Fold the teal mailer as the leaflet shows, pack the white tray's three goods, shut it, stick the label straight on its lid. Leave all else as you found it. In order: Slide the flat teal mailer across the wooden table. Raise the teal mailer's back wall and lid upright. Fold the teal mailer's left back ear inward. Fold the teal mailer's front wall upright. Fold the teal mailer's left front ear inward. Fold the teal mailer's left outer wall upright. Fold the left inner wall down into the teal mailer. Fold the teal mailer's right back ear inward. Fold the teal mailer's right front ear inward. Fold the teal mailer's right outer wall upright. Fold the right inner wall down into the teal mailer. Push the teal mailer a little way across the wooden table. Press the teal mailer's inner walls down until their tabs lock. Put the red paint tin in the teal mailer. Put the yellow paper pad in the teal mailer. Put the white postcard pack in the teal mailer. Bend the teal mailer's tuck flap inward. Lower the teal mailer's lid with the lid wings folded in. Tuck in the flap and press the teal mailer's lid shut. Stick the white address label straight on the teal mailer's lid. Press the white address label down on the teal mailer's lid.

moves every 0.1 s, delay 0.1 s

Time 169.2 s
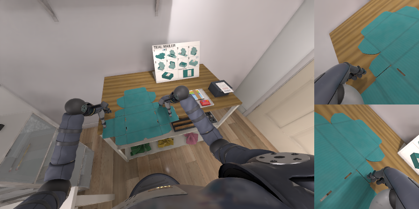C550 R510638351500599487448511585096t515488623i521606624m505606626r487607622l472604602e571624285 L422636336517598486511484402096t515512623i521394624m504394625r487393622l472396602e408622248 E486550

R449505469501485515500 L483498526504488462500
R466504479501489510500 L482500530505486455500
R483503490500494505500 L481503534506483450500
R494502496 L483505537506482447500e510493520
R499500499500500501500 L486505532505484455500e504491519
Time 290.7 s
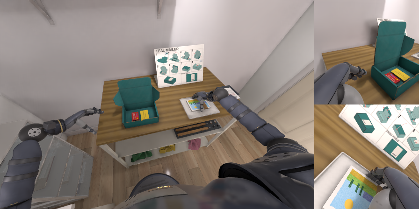C550 R573647373499600502478498598096t515487623i521612620m504605625r488605621l472590609e614599276 L420622321567573509495517402096t515512623i521396625m504394625r487393622l472395602e393618218 E486550

Rt500522505i500489504m500495501r500496501
Rt500524504i500490503m500493501
Rt499523504i500491503m500490501r500494501l500500501
Ri500491503m500489501
Rr501493502l500498501
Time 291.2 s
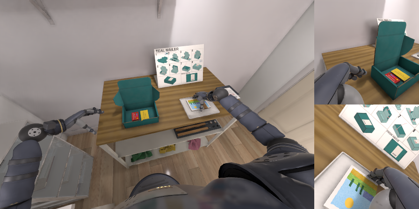C550 R573647373499600502478498598096t516491624i521607623m504606625r487606621l472603603e614599277 L420622321567573509495517402096t515512623i521396625m504394625r487393622l472395602e393618218 E486550

hold
R500499502m501490501
R499496504
R498490504500499500500
R498483501
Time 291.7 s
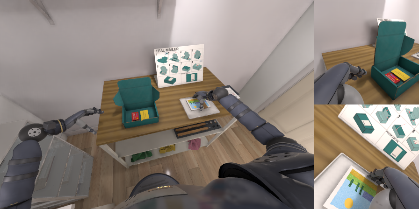C550 R573646374499600502478498598096t516490624i521606624m504606625r488606621l473598606e614599277 L420622321567573509495517402096t515512623i521396625m504394625r487393622l472395602e393618218 E486550

R495477496
R490474491501500500500t497522504r500495501
R480473484
R469473474502500500500
R458475466503500500500
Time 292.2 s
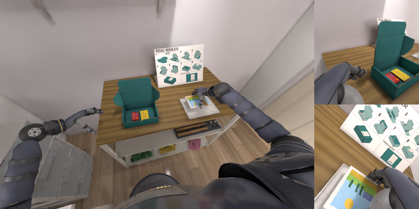C551 R567633369499600504478496597096t514490623i521606624m504606625r487606621l473598605e616596277 L420622321567573509495517402096t515512623i521396625m504394625r487393622l472395602e393618218 E486550

R451477463503500501500
R446481464503500501500
R444485467503501501500
R442490473503500501500t500522504i500493502r501494502
R442495480502500501500
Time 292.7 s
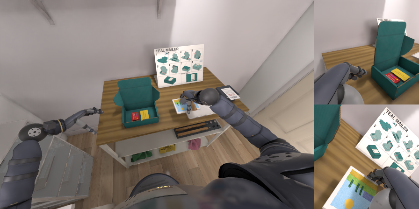C550 R539623351498599510479490597096t514490623i521606624m504606625r487606621l473599605e610603278 L420622321567573509495517402096t515512623i521396625m504394625r487393622l472395602e393618218 E486550

R441499485502500501500
R440501486502500500500
R439501485503499500500
R440500485503499501500
R441500487503500501500e447512512
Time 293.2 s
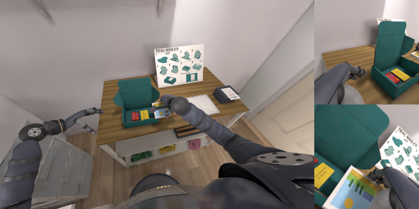C551 R507623343497599515478485596096t516490624i521606624m504606625r488606622l473599605e584617288 L420622321567573509495517402096t515512623i521396625m504394625r487393622l472395602e393618218 E486550

R442501490502500501500e447507511
R442503499503500501500t497521504e448503510
R441505510503500501500e449499511
R454504513
R478501507501499501500
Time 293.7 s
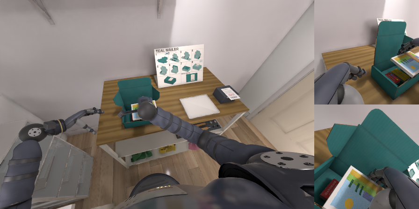C550 R476624343496598520479480596096t514490623i521606624m504605625r488606622l473599605e556620295 L420622321567573509495517402096t515512623i521396625m504394625r487393622l472395602e393618218 E486550

R496500502
hold
hold
hold
Rt500521504i499493502
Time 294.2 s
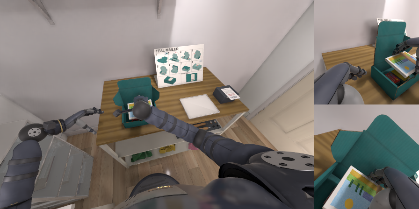C550 R473624344495598520479479595096t514490623i521606624m504605625r488606622l473599605e551619296 L420622321567573509495517402096t515512623i521396625m504394625r487393622l472395602e393618218 E486550

R501500500500501500500
R501500500
hold
hold
R497503506
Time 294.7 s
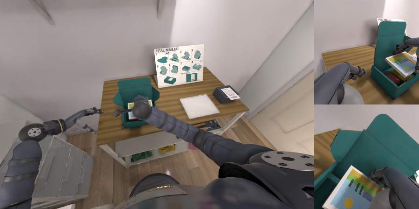C550 R473625344496598520479479596096t516490624i520606624m504605625r488606622l473599605e551619296 L420622321567573509495517402096t515512623i521396625m504394625r487393622l472395602e393618218 E486550

R494506511
R495511510t497521504
R498516505
R500521501
R500522499
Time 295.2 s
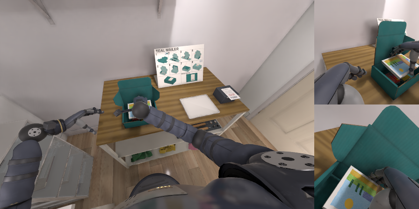C551 R471630348496598520479479596096t515490623i520606624m504605625r488606622l473599605e551620295 L420622321567573509495517402096t515512623i521396625m504394625r487393622l472395602e393618218 E486550

R500521499499500500500
R500518499498499499500
R501514500496500499500e502499501
R500510501494500499500
R500507502493500499500
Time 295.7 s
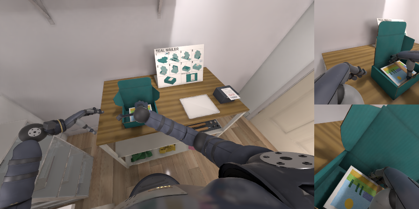C550 R471641347497599516479484596096t514490623i520606624m504605625r488606622l473599605e552622292 L420622321567573509495517402096t515512623i521396625m504394625r487393622l472395602e393618218 E486550

R500505501493500498500
Rt499520504i500494502
R500501500
R500500500499500500500
R500500500
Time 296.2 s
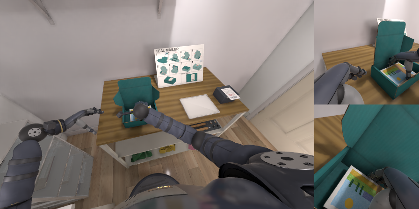C550 R471642347499600509479491597096t515490624i521606624m504606625r488606622l473599605e551621294 L420622321567573509495517402096t515512623i521396625m504394625r487393622l472395602e393618218 E486550

hold
Rt499515503i500495501m500492501r500495501
R500500500t500505501i500498500m500497500r500498500l500501500
Rt500499500i500501500m500501500r500501500
Rt500498499i500503499m500503499r500502499l500502499
Rt500497499i500503498m500504498r500503498l500502499
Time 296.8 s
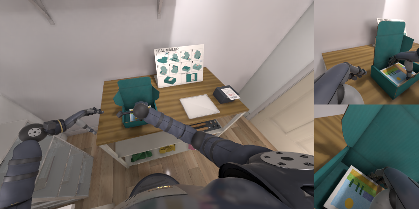C550 R471642348499600508479492597096t515490624i521608623m504606626r487607621l472600605e550621294 L420622321567573509495517402096t515512623i521396625m504394625r487393622l472395602e393618218 E486550

Rm500503498l500502499
hold
Rt500496499i500499501r500499501
Rt500495498i500496502m500503498
Ri500496502m500504498
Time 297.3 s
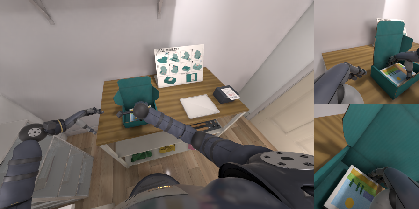C550 R471643347499600507479492597096t515490624i521610622m504607625r487609620l472602604e550621294 L420622321567573509495517402096t515512623i521396625m504394625r487393622l472395602e393618218 E486550

Rt500495498
Rt500494498m500505499
R500499499501500500500i500498501m500506498
R500496499505500501500t500494497
R499492499510500502500i500497501m500507498
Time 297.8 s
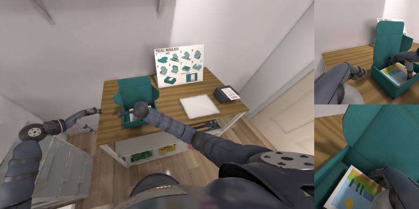C551 R471642347499600508479492597096t515489623i521608623m504607624r488608621l472602603e550621294 L420622321567573509495517402096t515512623i521396625m504394625r487393622l472395602e393618218 E486550

R499487499511500503500t502496498
R500483499510499503500t498498499i500498501m499508498
R500479500507500502500t500495499i500500501m499504499r500498501l500502499
R500475500504500500500t500496498i500496501m499498500r500496501l499500500
R500473501t502506501i500492502m500492502r500501499l499504497
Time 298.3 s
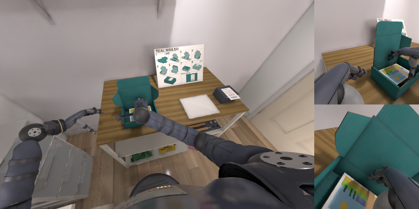C550 R471634348495597524479475595096t514485621i521607624m504612623r488607621l472603603e553621293 L420622321567573509495517402096t515512623i521396625m504394625r487393622l472395602e393618218 E486550

R501472499499500500500t501512503i500492502m500492502r500503499
R502473491500500500500t500490496i500508497m500501500e496494508
R503476484502500500500t500492499
R503486488503500500500
Rt500499500m500502500
